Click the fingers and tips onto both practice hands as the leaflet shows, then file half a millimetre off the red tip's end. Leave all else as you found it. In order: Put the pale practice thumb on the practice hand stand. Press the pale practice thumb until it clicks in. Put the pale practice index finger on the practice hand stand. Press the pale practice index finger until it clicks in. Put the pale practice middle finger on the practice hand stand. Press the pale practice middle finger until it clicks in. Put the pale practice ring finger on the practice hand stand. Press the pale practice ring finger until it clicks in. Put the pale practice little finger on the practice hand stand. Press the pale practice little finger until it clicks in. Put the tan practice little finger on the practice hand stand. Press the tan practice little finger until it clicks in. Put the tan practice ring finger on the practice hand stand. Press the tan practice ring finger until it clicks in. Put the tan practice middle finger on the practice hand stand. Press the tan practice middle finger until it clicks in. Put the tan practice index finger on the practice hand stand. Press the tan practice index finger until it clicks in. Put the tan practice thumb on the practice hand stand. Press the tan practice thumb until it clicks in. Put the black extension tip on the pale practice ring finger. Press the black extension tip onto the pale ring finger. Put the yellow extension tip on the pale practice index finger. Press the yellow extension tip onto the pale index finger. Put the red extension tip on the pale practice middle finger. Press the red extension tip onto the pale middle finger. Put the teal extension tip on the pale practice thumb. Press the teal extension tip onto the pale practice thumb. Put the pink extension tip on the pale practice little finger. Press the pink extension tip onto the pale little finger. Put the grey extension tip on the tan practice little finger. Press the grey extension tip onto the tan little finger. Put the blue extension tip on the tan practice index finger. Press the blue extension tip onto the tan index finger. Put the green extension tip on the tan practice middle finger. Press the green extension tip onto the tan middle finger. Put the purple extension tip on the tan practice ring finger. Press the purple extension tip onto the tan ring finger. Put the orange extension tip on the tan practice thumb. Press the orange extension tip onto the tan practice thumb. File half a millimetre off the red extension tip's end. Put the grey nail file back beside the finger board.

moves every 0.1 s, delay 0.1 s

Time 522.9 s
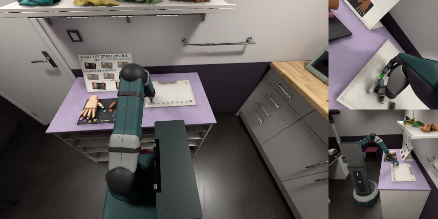C552 R471698432509600501494500600010t517529607i518563608m507544574e468576348 E406552

Rt500501499m500500497
Rt500502499i500498499m500500497
Rt500502500m500500497
hold
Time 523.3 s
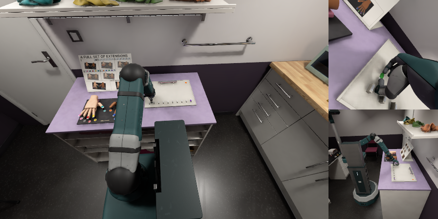C552 R471698432509600500494500600010t517529606i518563607m507544571e468576348 E406552

hold
R501501500
hold
hold
hold
